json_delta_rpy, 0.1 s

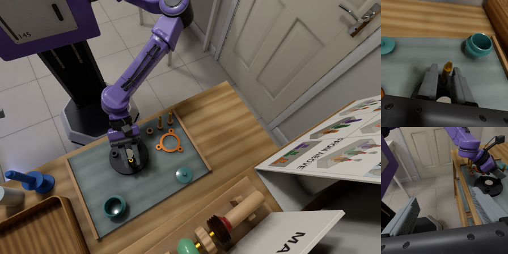R 352 -170 263, 1 92 -40, 100 1 5, 94. L 622 73 92, 76 -15 -63, -20 -98 0, 26. Camera 822 87 781, -29 29 -91, 49 86 12

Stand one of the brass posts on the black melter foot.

{"left": {"position": {"x": -0.8, "y": -0.3, "z": 0.8}}}
